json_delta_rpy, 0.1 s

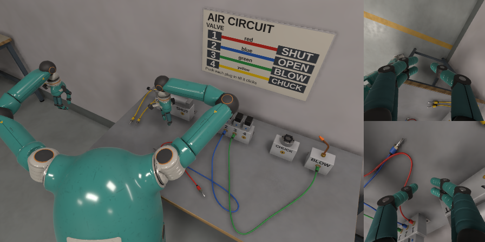R 425 -199 126, 1 -1 -100, 95 33 0, 25, tips 0 -22 145, 12 20 146, -12 21 146. L 540 360 144, 1 0 -100, 97 -23 0, 25, tips 0 21 146, 12 -20 147, -12 -20 147. Base. Camera -426 -318 1015, 69 4 -72, 1 -100 -4

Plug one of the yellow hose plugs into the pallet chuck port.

{"right": {"position": {"x": 7.6, "y": 13.9, "z": -1.9}, "rotation": {"roll": -0.1, "pitch": -0.1, "yaw": -8.7}}}
